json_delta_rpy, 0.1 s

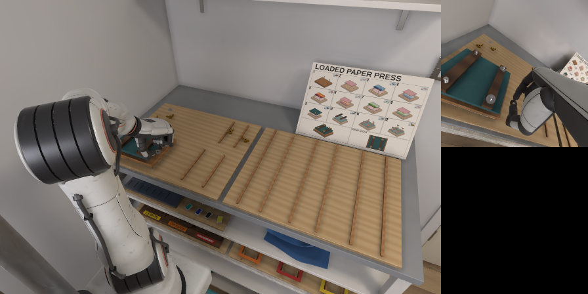R 452 249 78, 3 0 -100, 99 -16 3, 6, tips 24 46 155, 25 84 157, 9 64 89, -14 60 80, -31 59 72. Base. Camera -103 -316 742, 66 36 -66, 44 -90 -5

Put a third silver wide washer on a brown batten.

{"arm": {"position": {"x": -1.7, "y": 19.6, "z": 8.3}, "rotation": {"roll": -0.1, "pitch": 0.1, "yaw": 1.1}, "grip": 0.00}}
